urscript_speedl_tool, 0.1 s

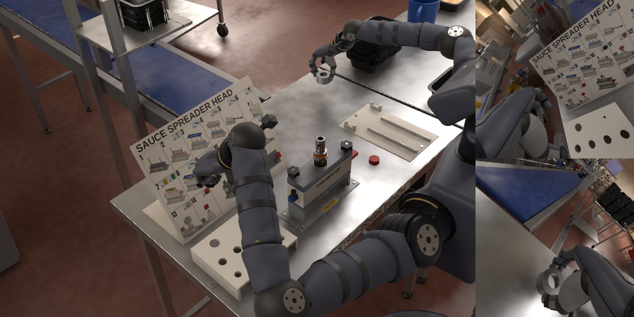R 212 1005 1569, 0 100 1, -75 -1 66, 44, tips 15 16 124, 24 74 125, 6 76 125, -10 40 58, -21 40 53. L -112 823 845, 0 100 0, 79 0 -61, 29, tips 16 -16 107, 16 -78 108, 6 -43 74, -10 -40 66, -22 -39 60. Base. Camera 1070, -6 66 75, 100 9 0

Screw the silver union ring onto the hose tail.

speedl(in_tool([0.178, -0.105, -0.108, -0.02, -0.01, -0.41]), a=5) # right
rq_move(178) # right
set_thumb([0.000, 0.000, 0.000]) # right
set_index([0.000, 0.000, 0.000]) # right
set_middle([0.000, 0.000, 0.000]) # right
set_ring([0.001, 0.008, -0.012]) # right
set_little([0.000, 0.000, 0.000]) # right
speedl(in_tool([0.000, 0.000, 0.000, 0.00, 0.00, 0.00]), a=5) # left
rq_move(176) # left
set_thumb([0.000, 0.000, 0.000]) # left
set_index([0.000, 0.000, 0.000]) # left
set_middle([0.000, 0.000, 0.000]) # left
set_ring([0.000, 0.000, 0.000]) # left
set_little([0.000, 0.000, 0.000]) # left
set_base([0.000, 0.000, 0.00])
